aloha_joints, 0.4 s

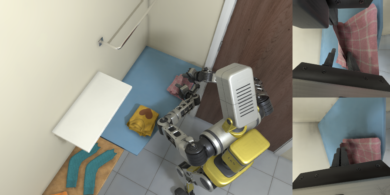R joints 39 42 -54 102 24 -54 -58, 569 -175 74, 74 18 -64, -58 -32 -75, 2. L joints 56 0 -94 78 -3 -73 10, 531 -95 39, 85 -9 -51, -52 -10 -85, 36. Torso joints 417. Base. Camera -137 633 1554, 42 -29 -86, -57 -82 0
[0.985, 0.000, -1.634, 1.363, -0.053, -1.273, 0.175, 0.33, 0.687, 0.740, -0.943, 1.782, 0.422, -0.935, -1.005, 0.02, 0.417, 0.000, 0.000, 0.000]

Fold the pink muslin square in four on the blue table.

[0.991, 0.010, -1.634, 1.338, -0.077, -1.239, 0.184, 0.33, 0.688, 0.740, -0.943, 1.782, 0.423, -0.936, -1.005, 0.00, 0.417, 0.000, 0.000, 0.000]
